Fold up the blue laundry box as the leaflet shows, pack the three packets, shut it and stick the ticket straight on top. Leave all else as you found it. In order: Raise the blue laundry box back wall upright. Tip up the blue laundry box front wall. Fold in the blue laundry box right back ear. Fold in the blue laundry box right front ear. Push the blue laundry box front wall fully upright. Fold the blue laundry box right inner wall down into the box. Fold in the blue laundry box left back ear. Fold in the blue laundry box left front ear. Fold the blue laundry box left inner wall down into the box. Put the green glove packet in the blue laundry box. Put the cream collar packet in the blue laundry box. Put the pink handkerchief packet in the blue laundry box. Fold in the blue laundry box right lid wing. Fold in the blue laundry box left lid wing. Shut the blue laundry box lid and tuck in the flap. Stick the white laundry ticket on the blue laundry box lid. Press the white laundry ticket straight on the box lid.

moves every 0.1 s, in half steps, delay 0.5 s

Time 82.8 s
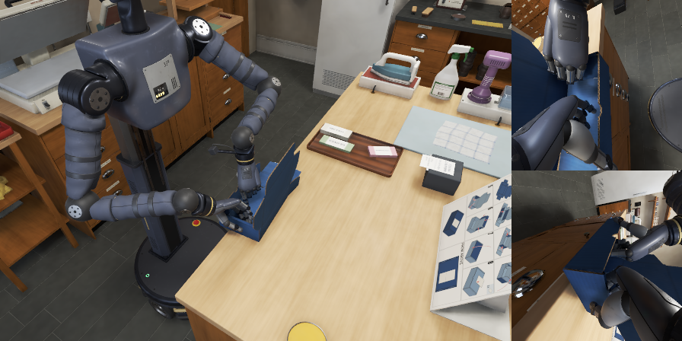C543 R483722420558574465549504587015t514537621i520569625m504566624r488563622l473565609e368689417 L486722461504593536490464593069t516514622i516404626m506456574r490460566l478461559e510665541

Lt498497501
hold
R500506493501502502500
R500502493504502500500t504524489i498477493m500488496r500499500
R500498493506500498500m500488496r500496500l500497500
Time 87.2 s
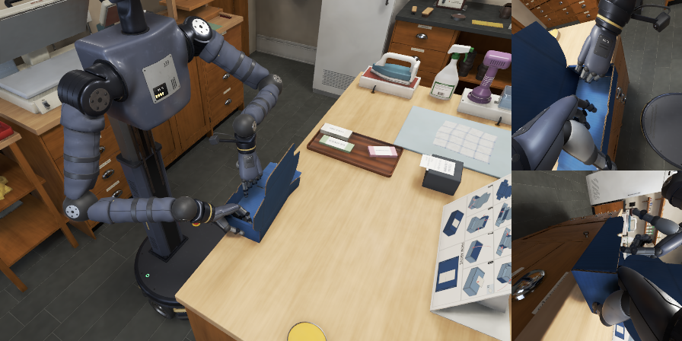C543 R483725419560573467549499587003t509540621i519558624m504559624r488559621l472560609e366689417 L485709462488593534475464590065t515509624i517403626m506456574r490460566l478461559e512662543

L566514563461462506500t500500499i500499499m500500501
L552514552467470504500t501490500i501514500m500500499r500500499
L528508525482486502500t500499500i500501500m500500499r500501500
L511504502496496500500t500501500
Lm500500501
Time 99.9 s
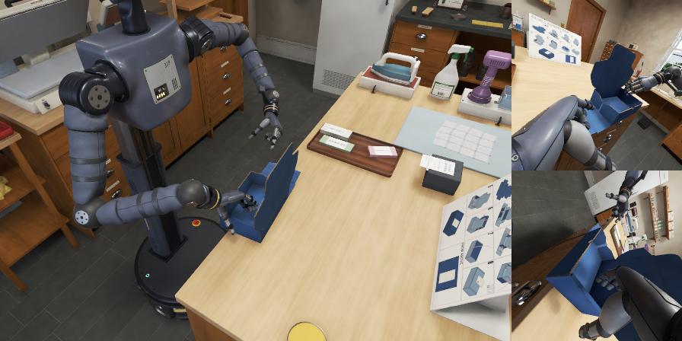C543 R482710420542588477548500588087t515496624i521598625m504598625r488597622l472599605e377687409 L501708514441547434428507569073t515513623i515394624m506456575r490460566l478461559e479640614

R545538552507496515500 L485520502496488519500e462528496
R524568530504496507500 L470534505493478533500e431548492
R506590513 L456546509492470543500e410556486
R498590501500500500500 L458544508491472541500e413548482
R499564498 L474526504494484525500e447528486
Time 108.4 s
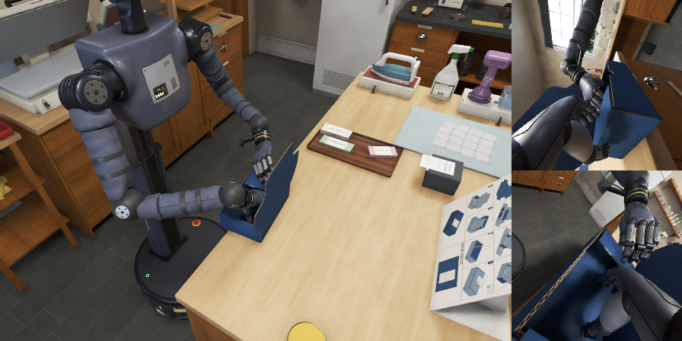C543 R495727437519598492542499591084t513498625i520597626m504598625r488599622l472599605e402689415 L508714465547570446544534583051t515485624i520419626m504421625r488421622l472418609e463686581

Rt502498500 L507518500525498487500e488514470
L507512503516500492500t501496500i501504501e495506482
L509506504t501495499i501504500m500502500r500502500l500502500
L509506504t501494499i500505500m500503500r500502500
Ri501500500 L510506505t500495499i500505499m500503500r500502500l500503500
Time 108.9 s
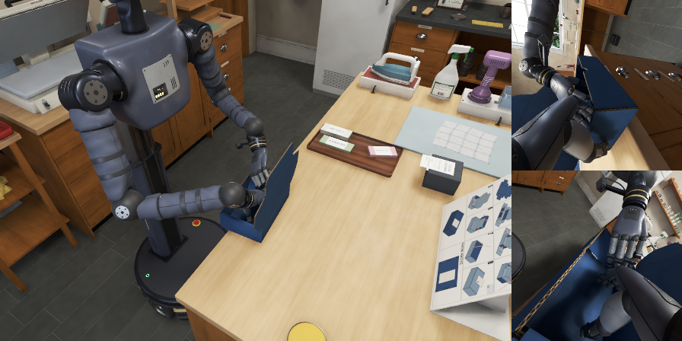C543 R495727437519598492542499591085t513498625i520598625m504598625r488599622l472599605e402689415 L508721466559574468547501588041t515480624i520423625m504425625r488427622l472425609e460691572

L510504505t500495499i500505499m500503500r500502500
L511504502t500495499i500506499m500503500r500502500l501502500
L511502502t500494499i500507499m500503500r500502500l501502500
L509502504498500501500t500494499i500507499r500502500
L508500502495500503500t500494499i500509499m500503499r500502500l500502500
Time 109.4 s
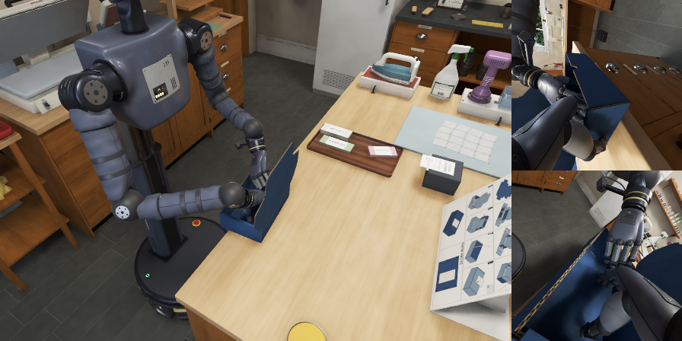C543 R495727437519598492542499591085t513498625i520597625m504598625r488599622l472599605e402689415 L509723467563574475546491588030t516473623i521426625m504429625r488431622l472429609e458692568

L508500502493500504500t500494499i499511499m500505499r500502500
L508498502493500504500t500493498i499511498l500502500
L507498500493500504500t500491498i499512498m500505499r500502500l500502500
L507498500492498503500t501489497m500506499r500502500l500503500
L507496500492498503500t501488496i500513497m500506498r500502500
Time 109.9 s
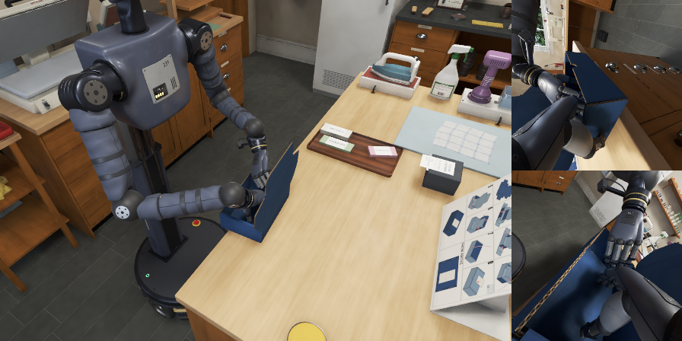C543 R495727437519598492542499591085t513498625i520598625m504598625r488599622l472599605e402689415 L510723468562574474546492588022t516467622i521427625m504432625r488434622l473432609e459692570

Lt501486495i500514496m500507498r500502500l500502500
Lt500485495m500508498r500502500
Lt500484494i499515496
Lt500483493i499515496m500508497r500504499l500501500
Lt500481493i499516496m501509497
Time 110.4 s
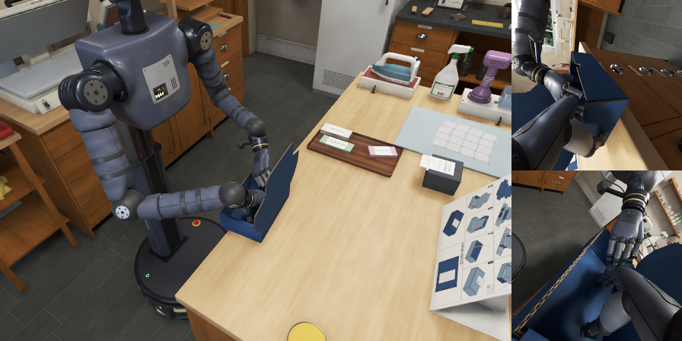C543 R495727437519598492542499591085t513498625i520598625m504598625r488599622l472599605e402689415 L511723468559574470546499589019t516465623i521430626m504433625r488437622l472435609e460691572

L506496501497500502500t500480493i499517496
L506492501495500503500t501479492m501509497
L507488500492500503500t501477490i499518494m500511496r500504499l500501500
L506486498492500503500t501476490i499520494m500512496l500502500
L504484500492500503500t500475489
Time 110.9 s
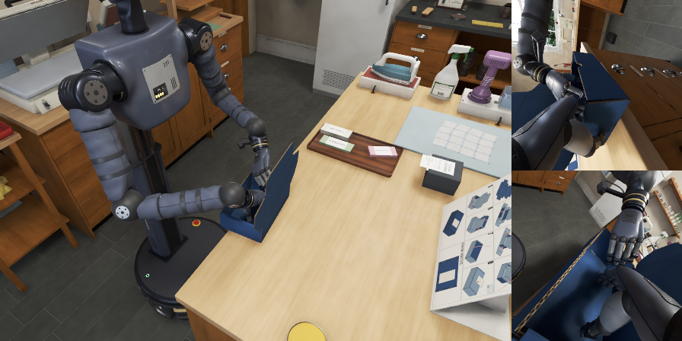C543 R495727437519598492542499591085t513498625i520598625m504598625r488599622l472599605e402689415 L511723468559574469546501589017t517465623i521431625m504435625r488438622l472437609e460690573

L504482500490498504500t500473488m500511496r501505498
Lt500471487i499517494m500511496l500502500
Lt500470486m500510496r501505498
L501488497497500499500t500470485i499513495m500510496l500502500
Lt500469484i499510497l501503499
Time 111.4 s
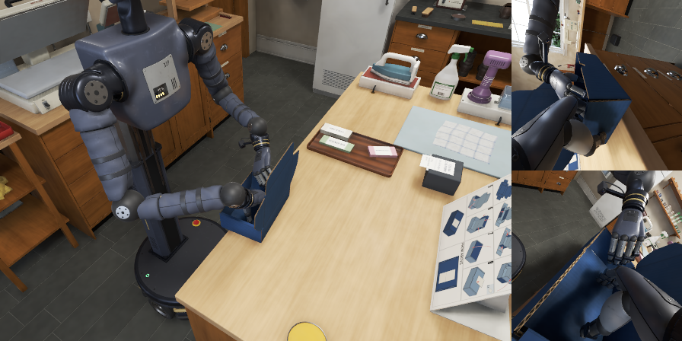C543 R496727437519598492542499591085t513498625i520598625m504598625r488599622l472599605e402689415 L511722468557575465547505588015t517465623i521434625m504436625r487439622l472439609e461690574

Lt500468483i499511496m501509496r500505498l501504499
L500490496t500467482i499512496m501510496
Lt500466481l501503499
L500498496499500498500
L500510496501500497500
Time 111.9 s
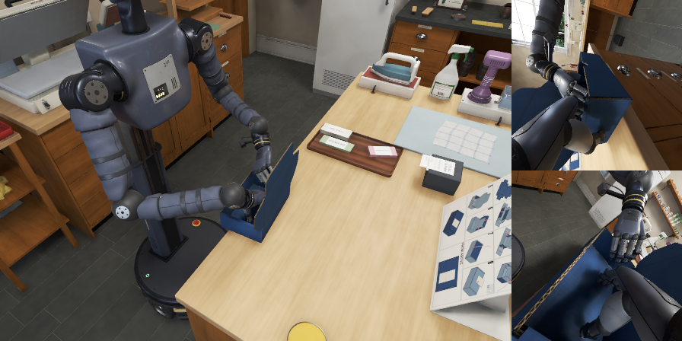C543 R496727437520598493542498591085t514497625i520598625m504598625r488599622l472599605e402689415 L511721469556574463546509588005t518462623i521443623m504442624r488440621l472440610e461689576

L500518496503498498500
L498522494503498498500t500466481
L498532494506500498500
L500540496507500500500t501467482l502502500
L501546494508500502500t505467483i500516493m500510496r500504499l502501500
L501552494508500502500e489510486
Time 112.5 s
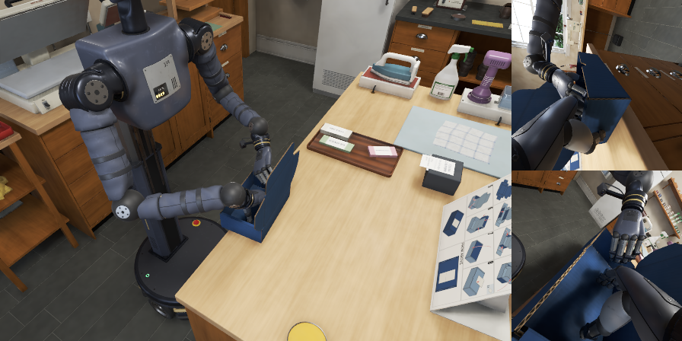C543 R496727437519598492542499591086t513497625i520597625m504598625r488599622l472599605e402689415 L512722469557574464547507588004t517461623i520443624m504442625r488441621l472441609e462689576

L503546493
hold
hold
R501502494 L504528495
R503480493 L504520495
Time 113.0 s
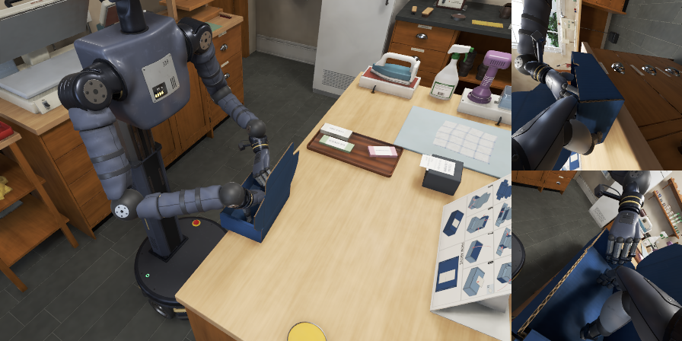C543 R495727437520598492542499591086t513497625i519597625m504598625r488599622l472599605e402688415 L511725469560573466546503589003t510461622i521443624m504442625r487441621l472441609e460690574

R507460493 L506512494507502503500
R507448496t500502500i500498500m500498500r500498500l500501500 L503506498
R500444496t500506501i500496501l500497501 L501504502
R492442495t500502500i500496500m500497500r500498500l500501500e506492491 L500506504
R487442491t500505500i500497500r500496500l500495502
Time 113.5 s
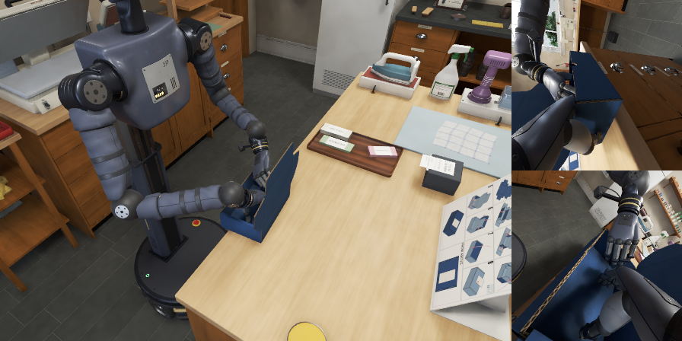C543 R495727437518598492543500590087t514496625i520598625m504598625r488599622l472599605e402689415 L511726468560573467546502589003t510462623i522444624m503443625r487442621l473441609e459690573

R484444489t501516501i500492501m500495500r500494500l500496502 Lt507471485i497515493
R477450479501506502500t500502499i500497500r500496500 Lt508468483i497517492m501511495r501504499l500501500
R471456469503516501500t500502500i500497500m500498500r500497500
R459462457504536502500t500511499i500492500m500495500
R449468445505554504500t500500499i500501500m500499500e437510497 Ll500502500
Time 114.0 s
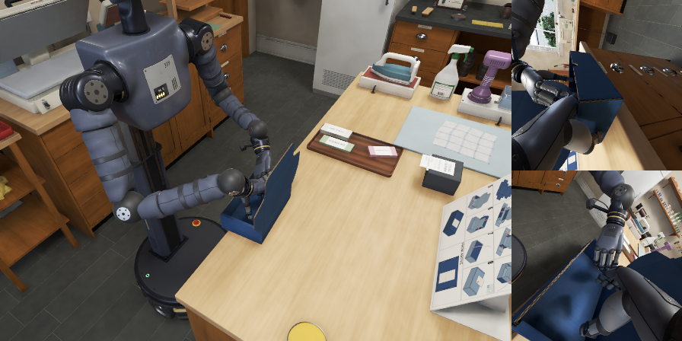C543 R495712435518598491543501590080t515500625i521594626m504596625r488596622l473597606e404687412 L512725468559574468547501588003t511461623i523443624m503442625r487442621l473441609e461690573

R441474433505564504500t500505500i500498500m500497500e428510503 L500504500
R439476430504564502500t500491499i500504499m500499500r500499500l500499500e427508504
R440476427504564502500t500494500m500499500e432504505
R439478425505564504500r500499500e439502508
R439478425505562504500l500499501e446500508
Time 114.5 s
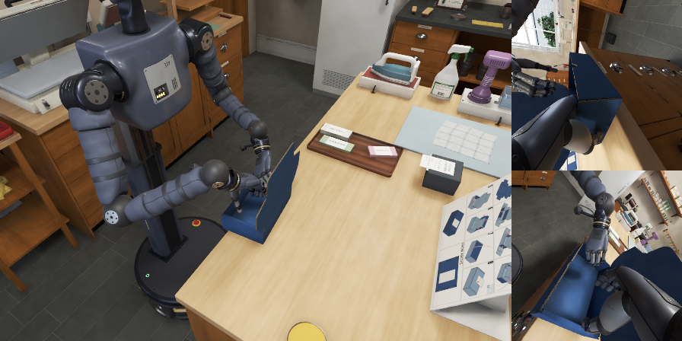C543 R486700427515598490559499581060t515512625i521585626m504590625r488591622l473592608e398685408 L512725468559574468547501588003t510461622i518443624m503442625r488442621l473441609e461690573

R439478425505562504500t500500499i500499500r500499500l500498501e453500508
R440478427505564504500t500501500i500499500l500499501e463500509
R443480432505560504500e472500508 Lt508468483i502518492l499502499
R463488457502536503500l500501500e486500504
R488496484501512502500
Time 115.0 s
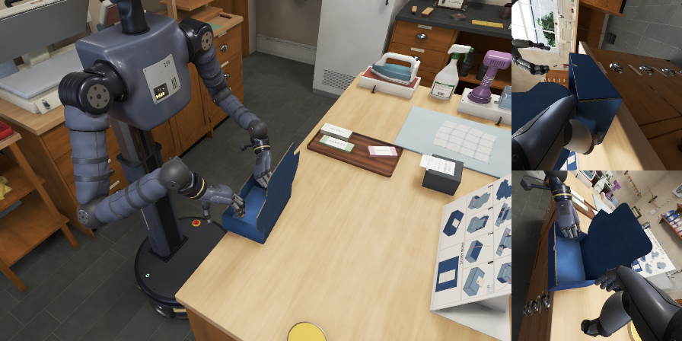C543 R469693407506599488594498533069t515505625i521589625m504589625r488590622l473591608e380687409 L512725468559574468547500588003t510461623i518443624m503443625r488442621l473442609e461690573

Li496515493m501510495
R504500502498500501500
Lt506467483l501502500
L498506501
hold
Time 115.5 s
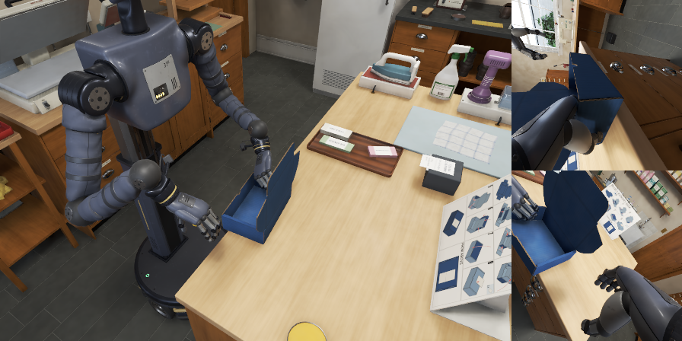C543 R455688392499600491599500487067t515506624i521588625m504589625r488589622l473590609e370687411 L512725467559574468547501588003t511461623i525444624m504443625r488442621l472443609e461690573

hold
R500502500
hold
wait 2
L497478502i498516493l502502499
R502500499 L495450503
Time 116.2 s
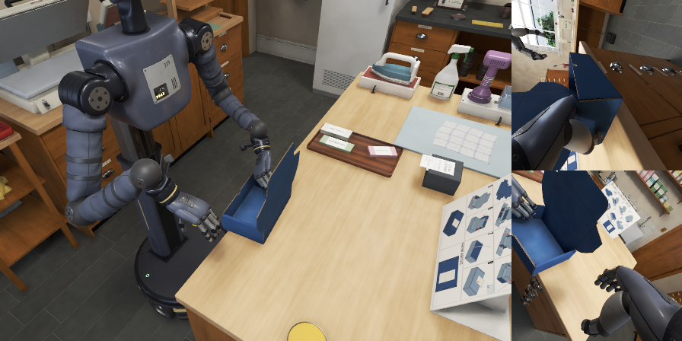C543 R456688392499600491599500487067t515506625i521588625m504589625r488589622l472591609e371687411 L512725468559574468547500588004t510461623i522443624m504443625r488442621l472443609e461690573

R503500498 L496430505498504501500
R503500498 L493422507498508501500e521492508
R503500498502498499500 L489416509500510500500
R504500495 L486420509500508500500t506468483l501501500
L492450505500506500500
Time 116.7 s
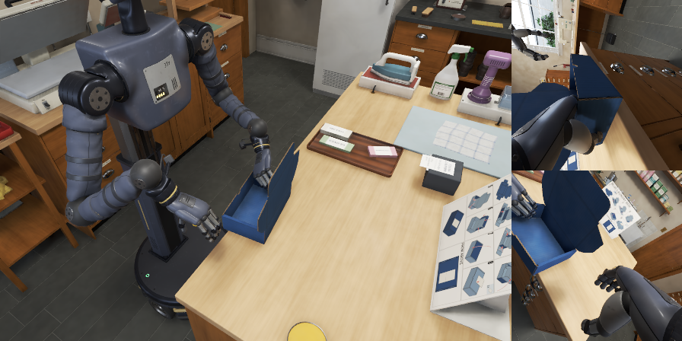C543 R456688392499600491599500487067t515506625i521588625m504589625r488589622l472591609e371687411 L512722468559574468547500588004t511461623i522443624m504443625r488442621l473442609e461690573

L497482502
hold
hold
hold
hold
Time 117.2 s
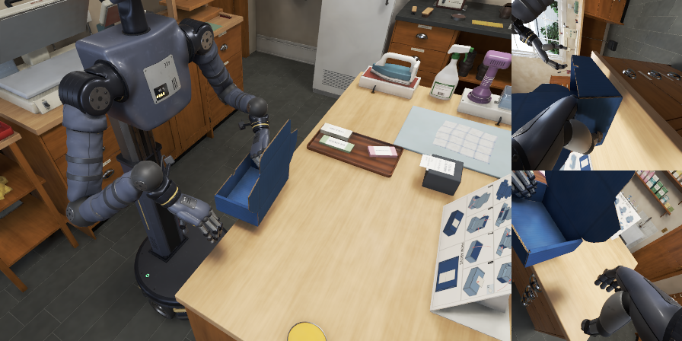C543 R457688391499600492599500488067t515506625i521588625m504589625r488589622l472591609e371687411 L509702470557574464553500585004t511461623i522443624m504443625r488442621l473442609e467688575

R498500501 L497500499
hold
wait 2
B500500502
B500500507
B500500515
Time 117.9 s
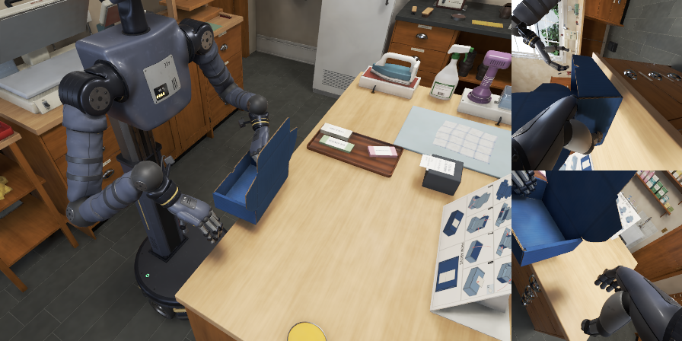C543 R457688391499600492599500488067t515506625i521588625m504589625r488589622l472591609e371687411 L509701470556574464554500584004t511461623i522443624m504443625r488442621l473441610e468687575

B500500523
R501498502 L499500503t505469484r500504498l502502499 B500500531
B500500538
L501500502498498501500 B500500545
R501500502 B500500551
Ll501501499 B500500556
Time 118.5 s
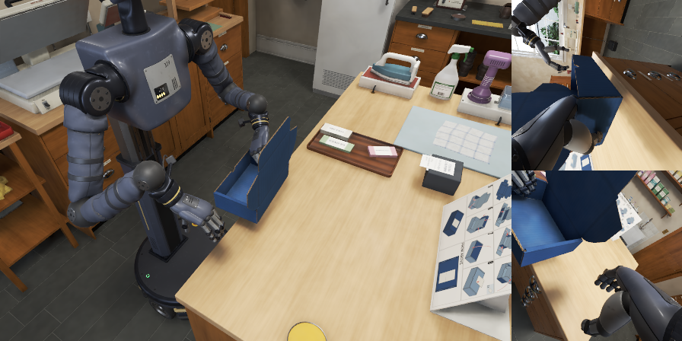C543 R459688392499600492599500490067t515506625i521588625m504589625r488589622l472591609e373687410 L509701472557574465552500586004t511461623i522443624m504443625r488442621l473441610e467687577

L499498503 B500500562
B500500567
R501500502 Ll500500499 B500500572
B500500575
L500500500 B500500579
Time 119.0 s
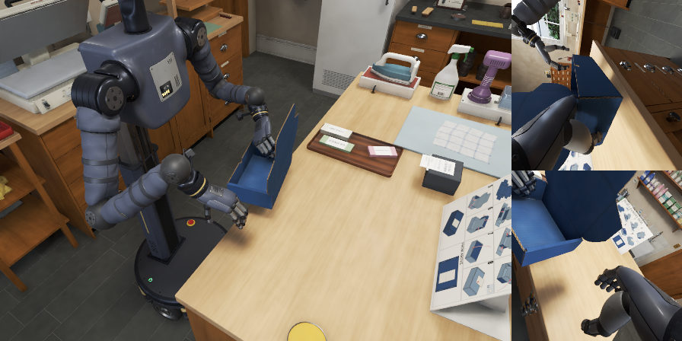C543 R475688403501600492600500505067t515506625i521588625m504589625r488589622l472591609e388687407 L513701489562575474538501593004t510461623i522443624m504443625r488442621l474441609e455687586

Ll500499500 B500500581
B500500583
R500498500 B500500584
B500500584
R500500500 B500500583
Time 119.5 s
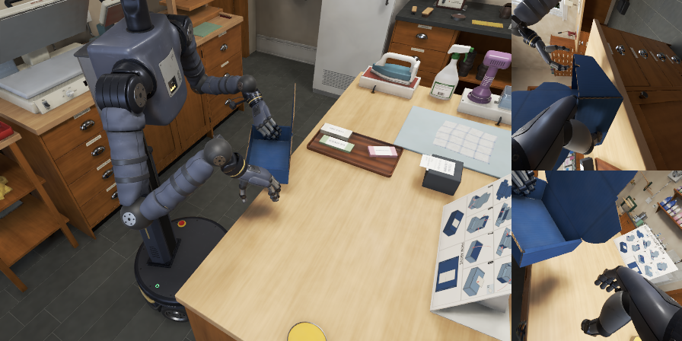C543 R499688425503600492595500530067t515506625i521588625m504589625r488589622l472591609e413687407 L513701518566575491513501599003t510461623i522443624m504442625r487441621l474440608e432687597

B500500582
B500500581
B500500578
B500500575
B500500571
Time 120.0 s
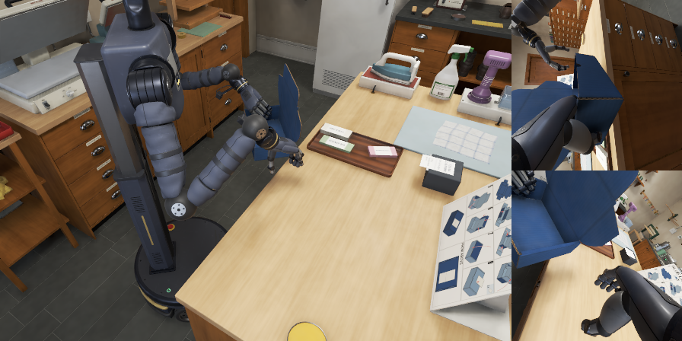C543 R519688459505600493581500558067t515506625i521588625m504589625r488589622l472591609e443687416 L504701553566575512482501598003t510461622i522443624m504442625r487441621l474439608e402687603

B500500566
B500500560
B500500554
R500500497 B500500549
Lt507470484m500511494l499500500 B500500542
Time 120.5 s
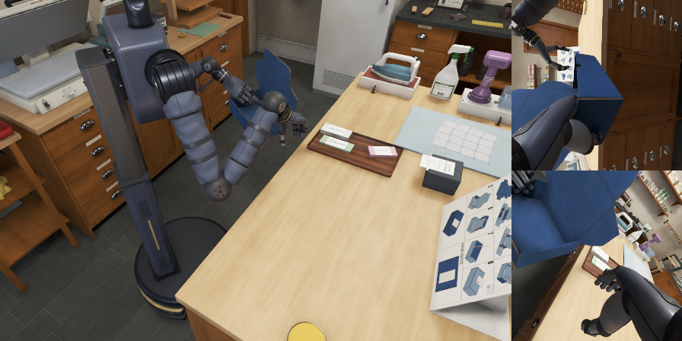C543 R527688497507600495561500579067t515506625i521588625m504589625r488589622l472591609e467687433 L485701581559574530454501589003t510461622i522443624m504442625r487441621l474439608e374687599

B500500535
B500500528
L501500499 B500500520
B500500512
R500500497 L501498499 B501500505
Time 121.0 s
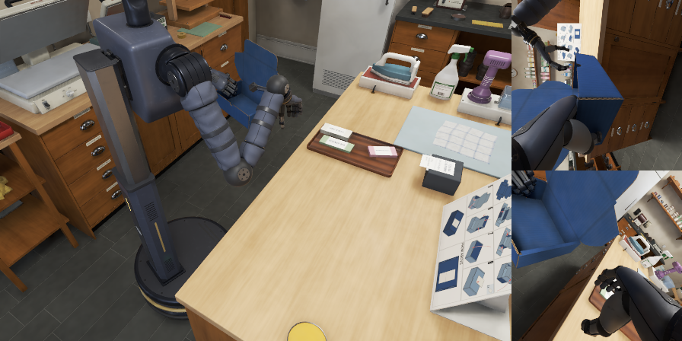C543 R526688525508600497542500591067t515506625i521588625m504589625r488589622l472591609e482687449 L466701598551574543435501576003t510461622i522443624m504442625r487441621l474439608e354687591

L501498499 B507500501
R501500499 B517500500
B530500500
B542500500
B552500500
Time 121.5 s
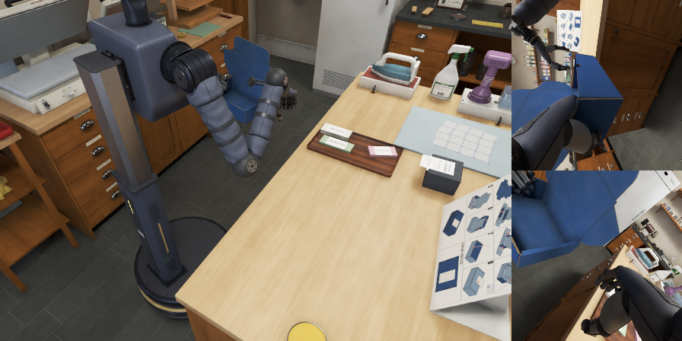C543 R523688536508600497533500594067t515506625i521588625m504589625r488589622l472591609e487687457 L457701604547575547428501570003t510461622i522443624m503442625r487441621l473438609e346687586

B559500500
R501500501 L501500501500502500500 B563500501
B564500501
L500500500 B563500501
B559500501
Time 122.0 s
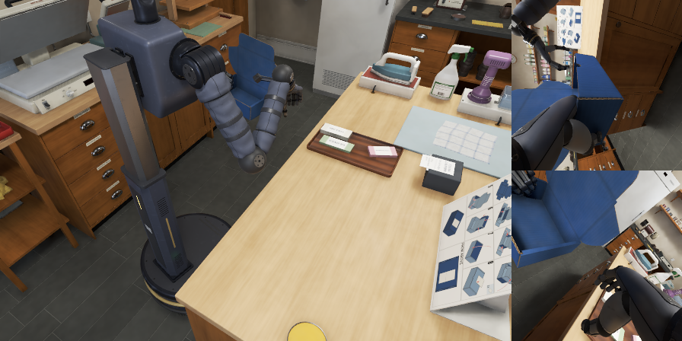C543 R531688544508600498533499595067t515506625i521588625m504589625r488589622l472591609e495687466 L465701612547574548428501569003t510461622i522443624m503442625r487441621l473438609e354687594

B553500501
B544500500
B533500500
B521500500
hold
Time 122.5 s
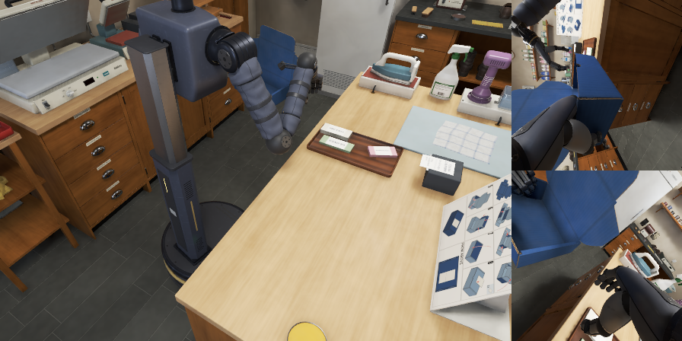C543 R555688569508600497532500595067t515506625i521588625m504589625r488589622l472591609e518687490 L489701636547574548428500570003t510461622i522443624m503442625r487441621l473438609e377687619

B501500496
B499500490
B500500482
B500500475
R504502501 B500500468
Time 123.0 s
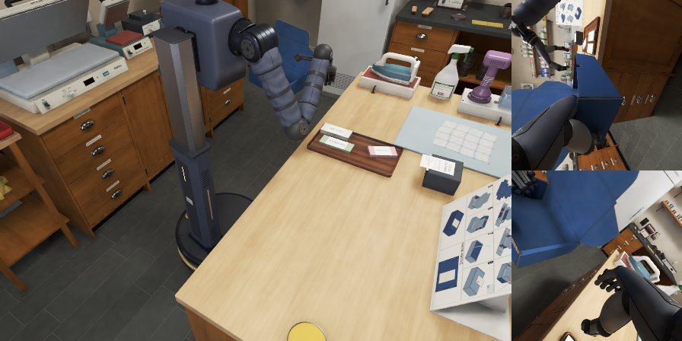C543 R570688585508600497532500595067t515506625i521588625m504589625r488589622l472591609e533687505 L504701652547575547428500570003t510461622i522443624m503442625r487441621l473438609e392687634

L501500499 B500500462
B500500456
L500498497 B500500450
R500500497 Lt507470485i498517492 B500500444
R501500498500502500500 B500500438
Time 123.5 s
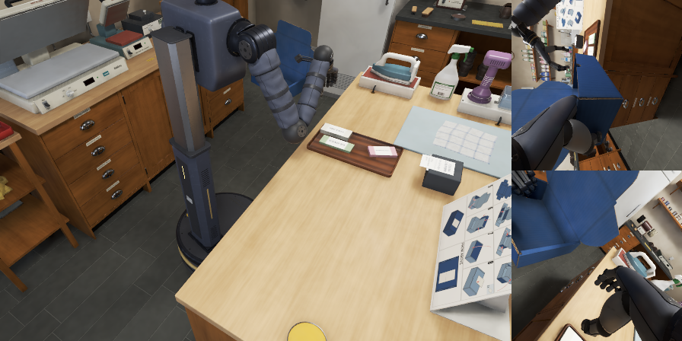C543 R571688579508600497537500593067t515506625i521588625m504589625r488589622l472591609e531687501 L508701649549574545432501573003t510461622i522443624m503442625r487441621l473438609e396687637

B500500433
B500500430
L499498497 B500500426
R498500499 B500500423
B500500420
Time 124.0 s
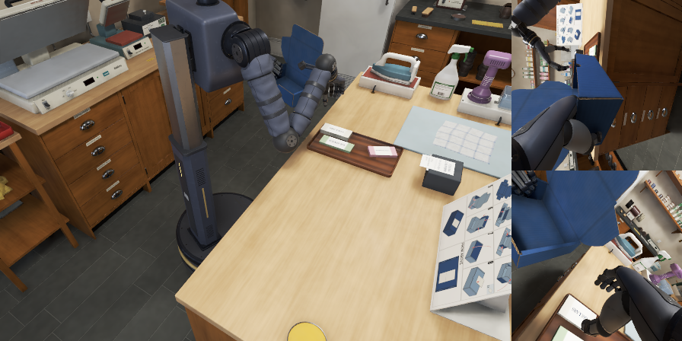C543 R574688557507600496552500585067t515506625i521588625m504589625r488589622l472591609e521687487 L524701637556574536445501584003t510461622i522443624m503442625r487441621l473438609e411687644

B500500418
B500500416
B500500415
B500500415
B500500415
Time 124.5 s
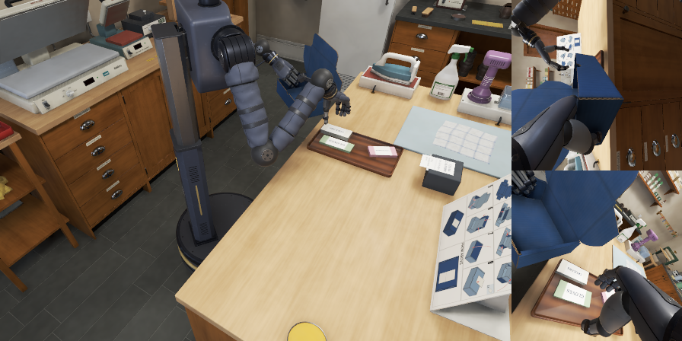C543 R570688523506600494574500568067t515506625i521588625m504589625r488589622l472591609e501687470 L544701613564574520470501595003t510461622i522443624m503442625r487441621l473438609e437687650

B500500416
B500500418
B500500420
B500500423
B500500427
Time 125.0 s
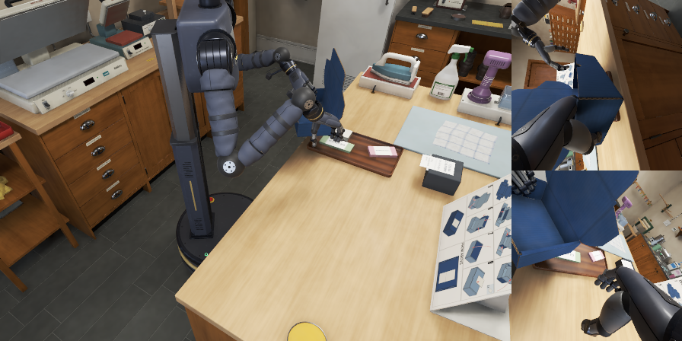C543 R555688486504600493591500542067t515506625i521588625m504589625r488589622l472591609e472687458 L558701580567574499501500600003t510461622i522443624m503442625r487441621l473438609e468687648

B500500431
B500500435
B500500439
B500500445
B500500451
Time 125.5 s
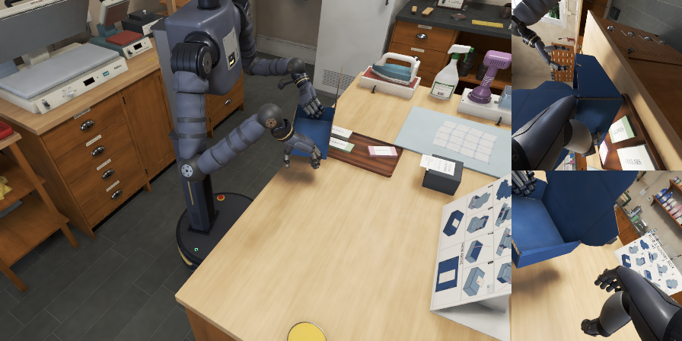C543 R529688456501600492599500512067t515506625i521588625m504589625r488589622l472591609e442687454 L561701545563574479531500595003t510461622i522443624m503442625r487441621l473438609e495687638

B500500457
R501500502 L501500502 B500500464
B500500470
R503500500 B500500477
L500500503 B500500484
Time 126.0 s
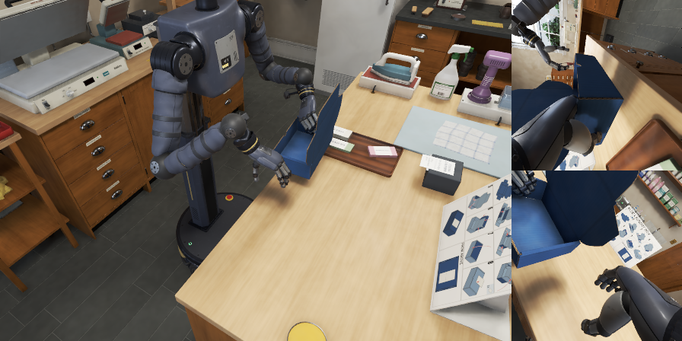C543 R504688440499600492599500488067t515506625i521588625m504589625r488589622l472591609e419687458 L556701518557574465553500585003t510461622i522443624m503442625r487441621l473438609e514687624

R501498502500498500500 Lt506471486m502512494r500506498 B500500492
R501498502 L501498502
L501498502
hold
hold
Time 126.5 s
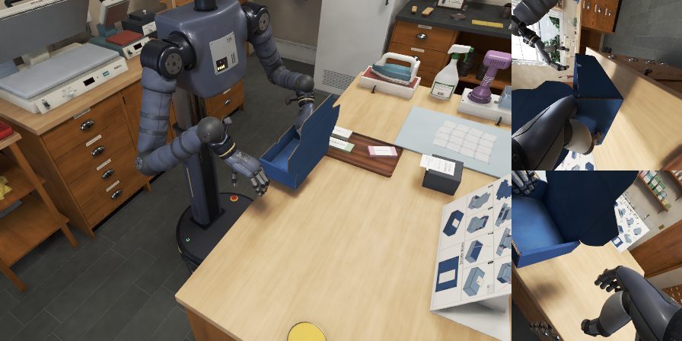C543 R489688433498600492597500475067t515506625i521588625m504589625r488589622l472591609e407687463 L550701505552574457563500577003t510461622i522443624m503442625r487441621l473438609e523687614

hold
L509528477
L517556455
L519564448
L517558455
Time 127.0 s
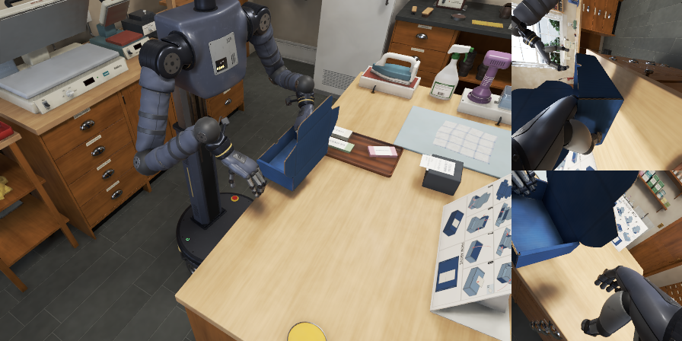C543 R488688433498600492597500475067t515506625i521588625m504589625r488589622l472591609e406687463 L550701504551574457564501577003t510461623i522443624m504442625r487441621l473438609e524687614

L510550468
L506542482e490508482
L504536492
L500532497
L500530500
